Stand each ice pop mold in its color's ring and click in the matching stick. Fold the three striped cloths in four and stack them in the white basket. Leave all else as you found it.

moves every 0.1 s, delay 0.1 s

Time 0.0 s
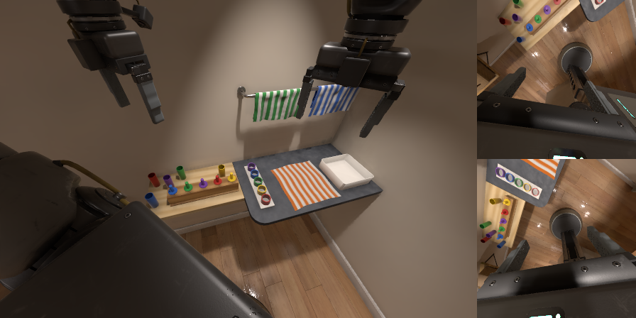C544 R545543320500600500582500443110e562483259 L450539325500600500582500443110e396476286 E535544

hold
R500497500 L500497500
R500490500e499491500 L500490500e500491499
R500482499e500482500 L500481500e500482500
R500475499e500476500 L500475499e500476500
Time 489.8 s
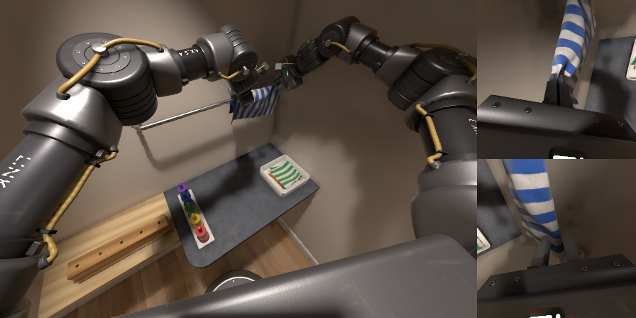C549 R539579427463570560462429560026e599536334 L504578403504564577537571440002e453527313 E489549

hold
R499502502
R498504504
R497506506500500500505
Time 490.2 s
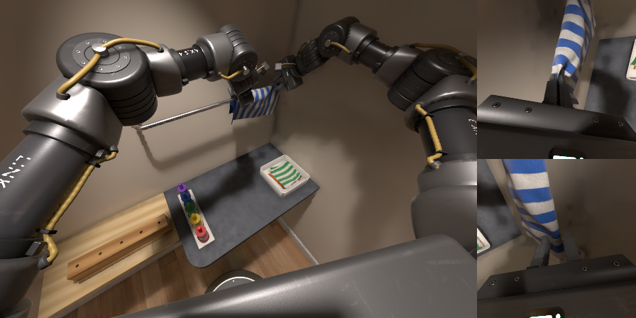C549 R539579427463570560462429560026e599536334 L504578403504563577537571440002e453527313 E489549

R496508507
R496508506
R496508506500500500497
hold
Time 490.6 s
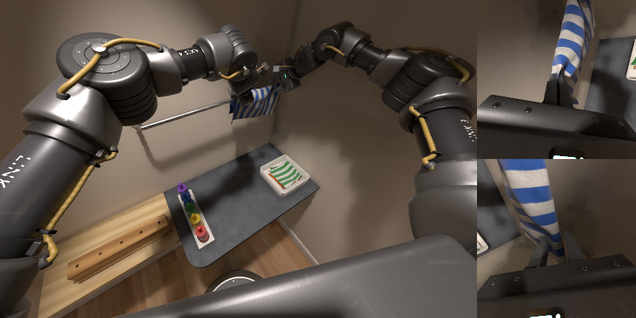C549 R538582429463570560462429559031e597537335 L504578403504564577537571440002e453527313 E489549

hold
R500500501500500500492 L498503502
hold
hold
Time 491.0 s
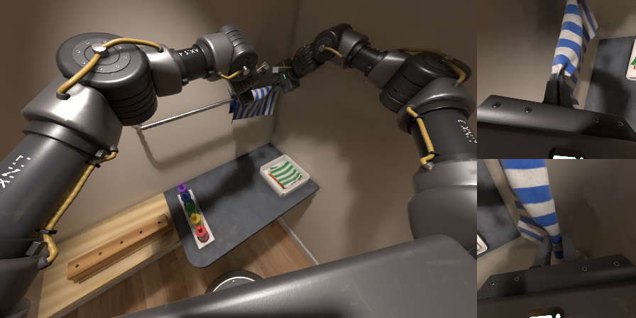C549 R538582429462570560463429559020e596538336 L504578403504564577537571440002e453527313 E489549

hold
R499501501500500500494
hold
hold
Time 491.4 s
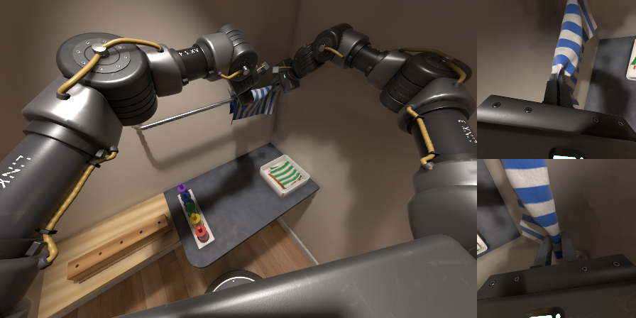C549 R538582429462570561463429559018e596538336 L504578403504564577537571440002e453527313 E489549

hold
hold
hold
hold
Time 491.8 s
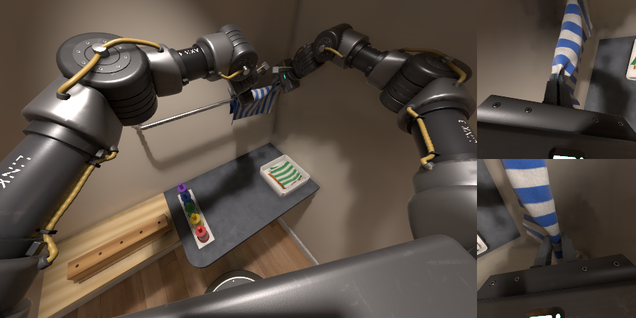C549 R538582429463570561463429559018e596538336 L504578403504564577537571440002e453527313 E489549

hold
hold
hold
R498501502
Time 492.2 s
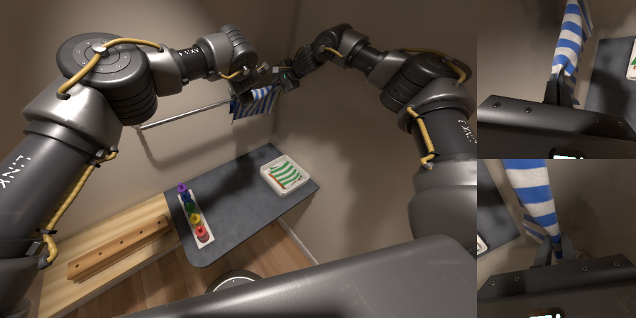C549 R538582429463570561463429559018e596538336 L504578403504564577537571440002e453527313 E489549

R498502503
hold
hold
hold
R499500502
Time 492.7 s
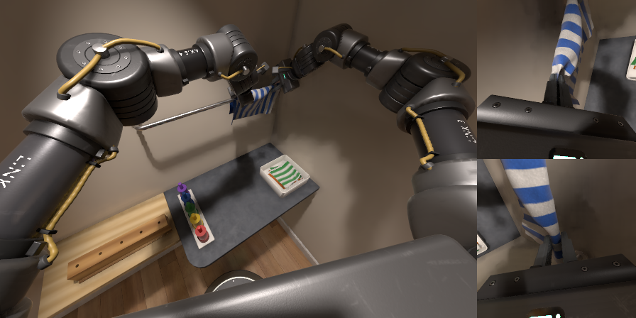C549 R538582430463570561463429559018e596538336 L504578404504564577537571440002e453527313 E489549

R499499501
R500498500
R500497500
R500497499
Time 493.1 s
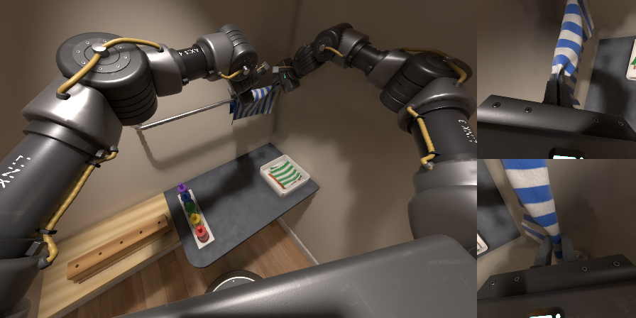C549 R538582429463570560463429560018e596538335 L504578403504564577537571440002e453527313 E489549

R501496498
R501495498
R501495498
hold
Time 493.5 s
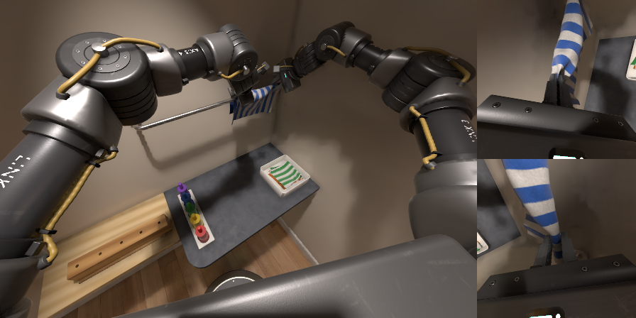C549 R539581428463570560463429560018e597538335 L504578403504564577537571440002e453527313 E489549

hold
R499498500500500500500
hold
hold
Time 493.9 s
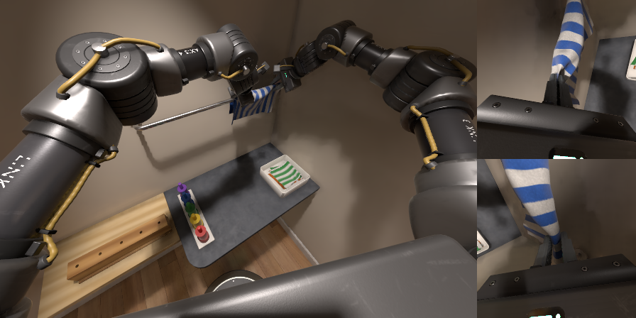C549 R539581428463571560463429560018e597537335 L504578403504564577537571440002e453527313 E489549

hold
hold
R499498500500500500490
hold
hold
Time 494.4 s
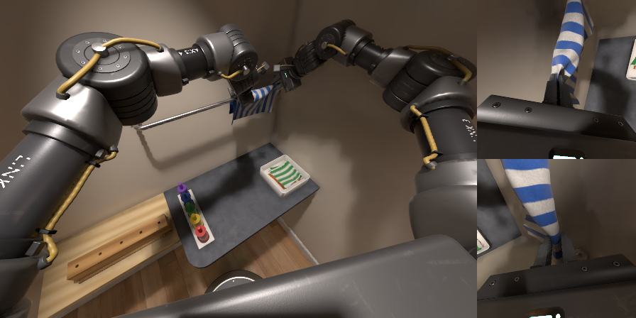C549 R539581428463571560462430560018e597537335 L504578403504564577537571440002e453527313 E489549

hold
R500498500
R500497500
R500497499501500500500
R501496499
R501496498
hold
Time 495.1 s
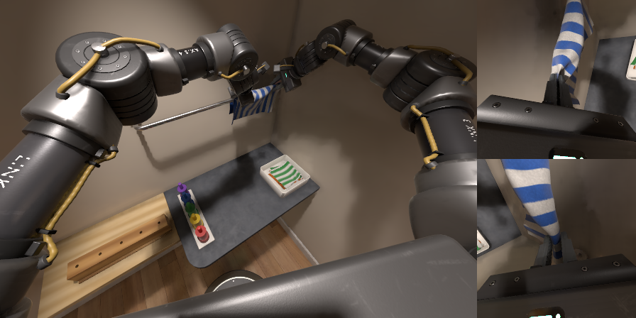C549 R539581428463571560462429560018e597537334 L504578403504564577537571440002e453527313 E489549

hold
R500496498500500500507
hold
hold
R500496499
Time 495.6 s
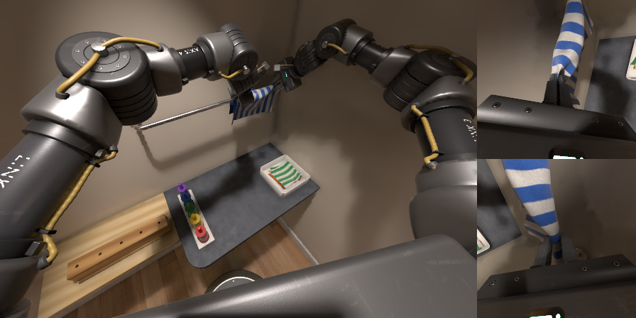C549 R539581428463571560462430560018e597537335 L504578403504564577537571440002e453527313 E489549

hold
R498501502501499500507
R498503502500500500507
R498503502500500500500
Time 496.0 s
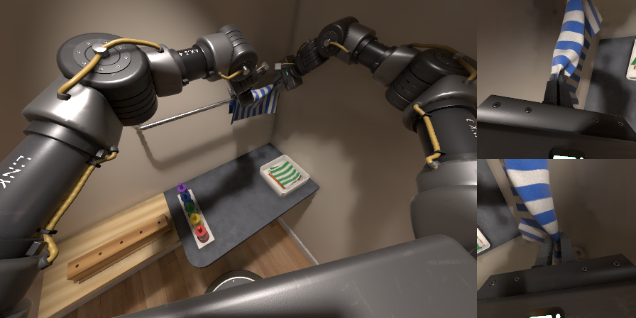C549 R540579427463571560462429560015e598536335 L504578404504563577537571440002e453527313 E489549

R498503503500500500507
hold
R497503504500500500507
hold
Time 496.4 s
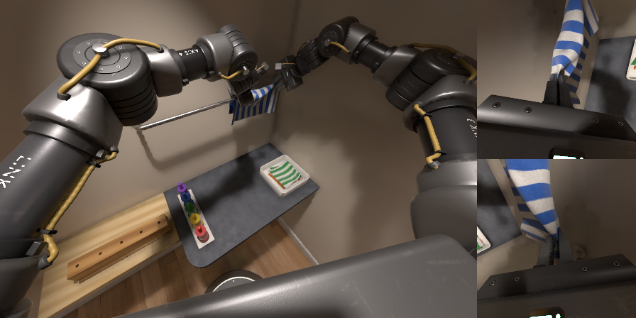C549 R540579427463571560462429560009e598536335 L504578404504563577537571440002e452527313 E489549

R497504504500500500507
hold
R497506503500500500497
hold
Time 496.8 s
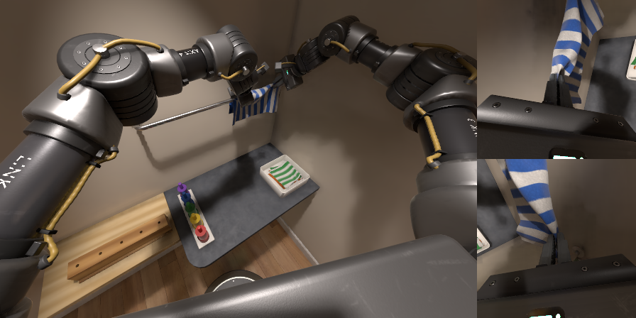C549 R540578428463570561463429560003e598536335 L504578404504563577537571440002e453527313 E489549

hold
hold
hold
R498508503499500499507
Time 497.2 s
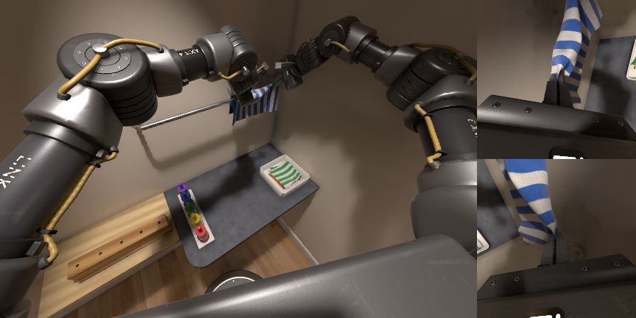C549 R539578428463570561463428559002e598536335 L504578404504563577537571440002e452527313 E489549

hold
hold
hold
hold
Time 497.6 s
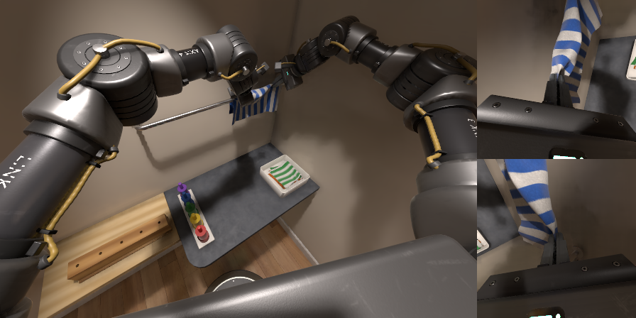C549 R539578428463570561463429559003e598536335 L504578404504563577537571440002e453527314 E489549

hold
hold
hold
hold
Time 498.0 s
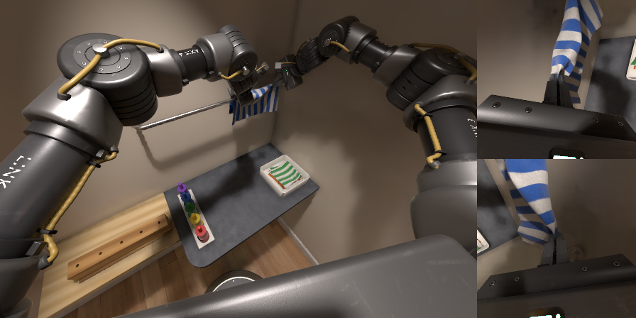C549 R539578428463570561463429559003e598536335 L504578404504563577537571440002e453527314 E489549

R500502500498499499490 L500497501499500500500
R502495497 L501490499498500499500
R505486492497500498500 L503482495497500498500
R508479486496500498500 L506477489496500498500
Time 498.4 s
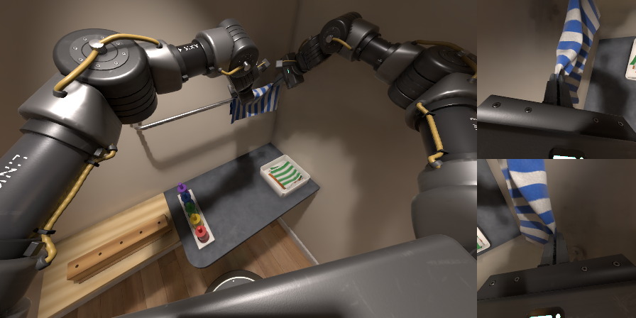C549 R540577426463571559462430560002e599535333 L504576402504565576538569439002e453526312 E489549

R510477480495500497500 L509477481496500498500
R512481476494500497500 L511481476495500497500
R512487475494500496500 L511487475495500497500
R511492475494500496500 L510492475494499497500
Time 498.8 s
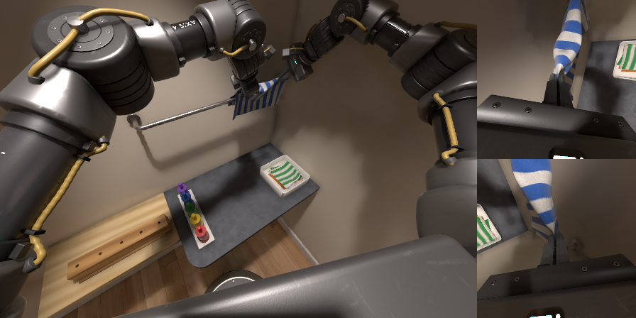C549 R544569419466576555460435565002e600529332 L508567396507569572540565435002e454520311 E489549

R509498473494500496500 L509498473494499497500
R509502471494500497500e513489490 L508502471494500497500
R507506471493499497500e512488489 L506506471494500497500e492495500
R505509471493499497500e510488490 L504510472494499497500e493494499
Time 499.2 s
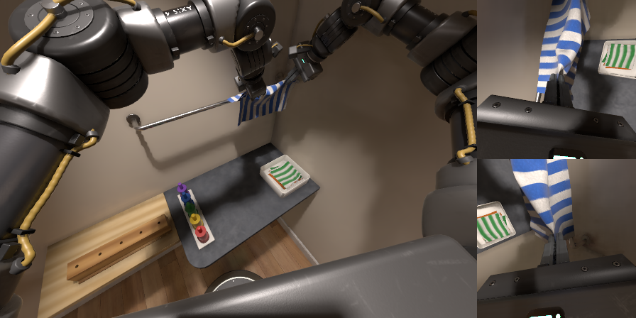C549 R548568408469582549457442569002e605525328 L511567384509574567543558430002e453517309 E489549

R501515475494499498500e507493493 L500515476494499498500e493495499
R498520480494499498500 L497519481494499498500e491500501
R495524485495499498500 L494524485494499499500e489502502
R492526488495499499500 L492527488494499499500e490503503
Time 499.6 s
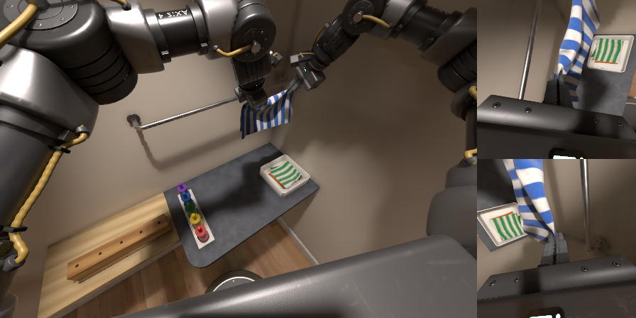C549 R548574399471586542454449573002e608522325 L511573376510578561545551427002e449515310 E489549

R490528489495499499500 L490528489495499499500e489506504
R489528489495499499500 L489528489495499499500
R488528490496499499500 L488528490495499499500
R488528491496500499500 L488528491495499500500
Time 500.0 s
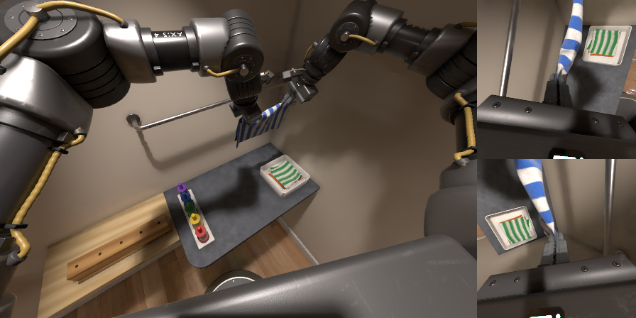C549 R544585394472589536453455576002e607526327 L507584371510582556547546425002e445518311 E489549

R487528494496500498500 L487528493495500500500
R486528495 L486528495496500500500
R485527496497499499500 L485527496496499500500
R485527496497500499500 L484527496496499500500
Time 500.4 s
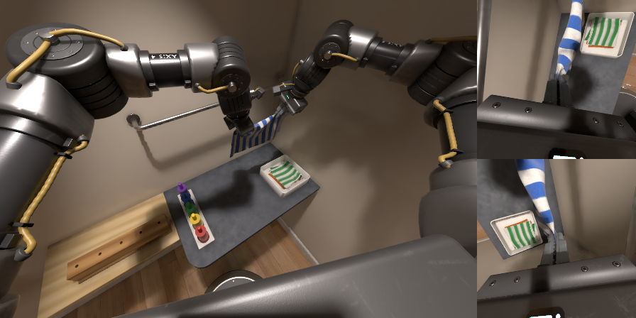C549 R539596392474591532452459577002e604531330 L502595369510585551548541422002e440524313 E489549

R485527496497500499500 L485527496496499500500
R485526496497500499500 L485527497496499500500
R485526496497500499500 L485527496496499500500e487514503
R485527496497500499500 L485527496496500500500e488514503
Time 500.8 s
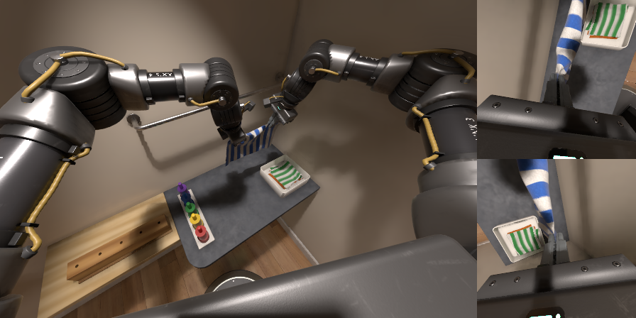C549 R533607390475593527451463579002e599536334 L496606367509588547549537421002e435531316 E489549

R485527496497499499500 L485527496496500500500e488516503
R485527496497499499500 L485527496497499500500e488516502
R485527496497500499500 L485527496497499499500
R485527496498500499500e481510507 L485527496496499499500
